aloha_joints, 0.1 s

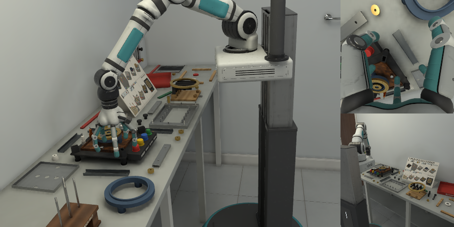R joints -35 55 83 1 42 37, 561 357 121, 0 1 -100, 100 -5 0, 124, tips 0 -72 147, 95 -30 141, 41 56 146, -41 56 147, -66 -22 146. Torso joints 869. Base. Camera 202 1596 735, 11 -92 -37, -99 -8 -8
[-0.615, 0.955, 1.451, 0.014, 0.730, 0.651, 0.78, 0.000, -0.072, 0.147, 0.095, -0.030, 0.141, 0.041, 0.056, 0.146, -0.041, 0.056, 0.147, -0.066, -0.022, 0.146, 0.869, 0.000, 0.000, 0.000]

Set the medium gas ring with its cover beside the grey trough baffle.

[-0.521, 0.924, 1.491, 0.000, 0.727, 0.519, 0.68, 0.000, -0.073, 0.147, 0.086, -0.028, 0.145, 0.036, 0.049, 0.147, -0.036, 0.049, 0.147, -0.058, -0.019, 0.146, 0.869, 0.000, 0.000, 0.000]
